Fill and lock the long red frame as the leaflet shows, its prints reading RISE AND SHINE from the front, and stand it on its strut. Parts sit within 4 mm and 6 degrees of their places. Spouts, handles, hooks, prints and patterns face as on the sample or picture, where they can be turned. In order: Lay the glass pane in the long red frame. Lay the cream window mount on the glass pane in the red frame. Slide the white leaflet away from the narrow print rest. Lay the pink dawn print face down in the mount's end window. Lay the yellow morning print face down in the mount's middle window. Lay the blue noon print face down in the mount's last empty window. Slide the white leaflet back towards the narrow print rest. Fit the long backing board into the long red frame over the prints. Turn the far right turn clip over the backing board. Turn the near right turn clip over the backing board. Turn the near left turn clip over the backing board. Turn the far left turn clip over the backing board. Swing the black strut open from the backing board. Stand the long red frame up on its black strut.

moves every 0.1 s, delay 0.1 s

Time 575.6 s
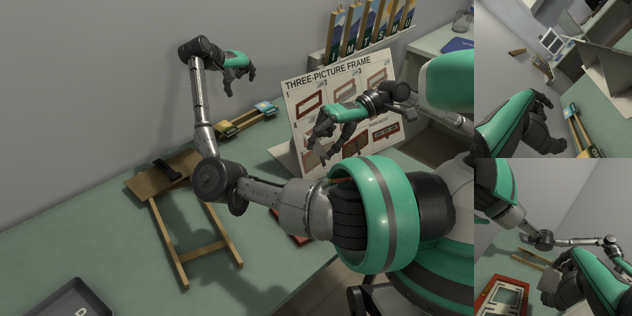C540 R550649429461587470415454474032t515514624i515578625m506545562r490543556l478541551e665650448 L501644500501596528425519437043t515493625i515414626m507456574r490460566l478461560e492641402

R484539459504486477500e458477508 L481524501496493520500
R485537461504487478500e455481503 L487517501497495514500
R488529470503490483500e461488499 L493508501498497507500
R492520480502493489500
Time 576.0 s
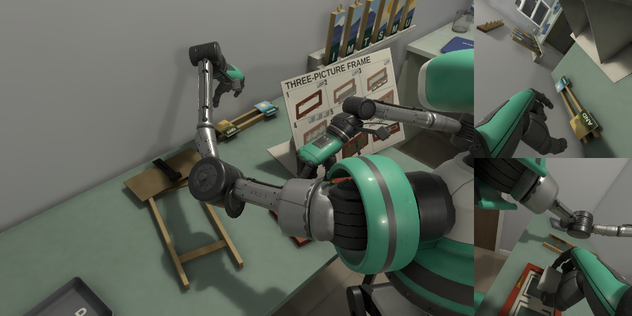C540 R545665413496596471412483456032t515514624i515578625m506545562r490543556l478541551e647642450 L493652500478595522428500431043t515493625i515414626m507456574r490460566l478461560e491641401

R497510490501497494500
R499501496
R500499499
hold
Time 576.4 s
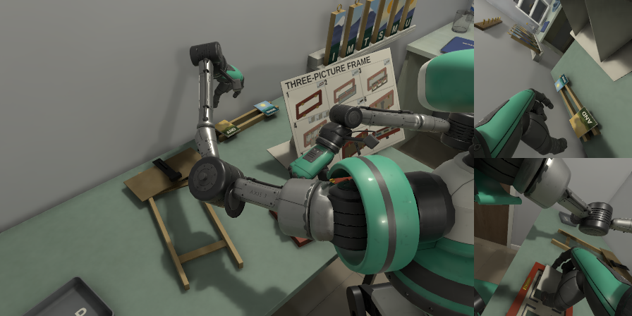C540 R544668411502596472412488453032t515514624i515578625m506545562r490543556l478541551e643642450 L494652500478595522428499431043t515493625i515414626m507456574r490460566l478461560e491641401

R500501500
R500506501496499499500
R500512502492499496500
R500516501491499495500
